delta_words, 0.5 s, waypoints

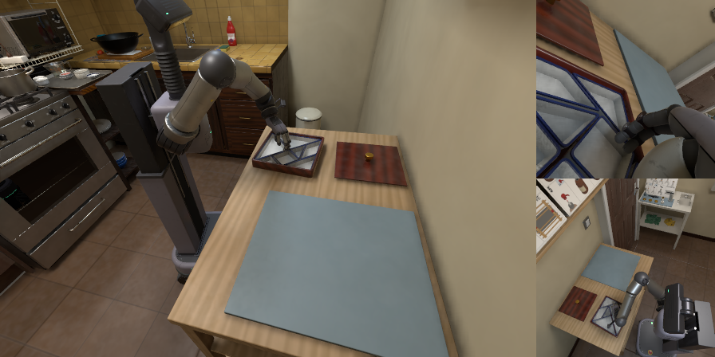R 30 512 778, 7 99 -10, 47 -12 -88, 38, tips 12 14 104, 20 65 105, 5 65 105, -9 34 55. Base. Camera 577, -3 66 75, 100 5 0

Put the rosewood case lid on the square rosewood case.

R right 191 up 23 near 29 tipnear 3 ccw 32 tipright 13 open 3t500498500i500501500m500501500r500500499 B500500500
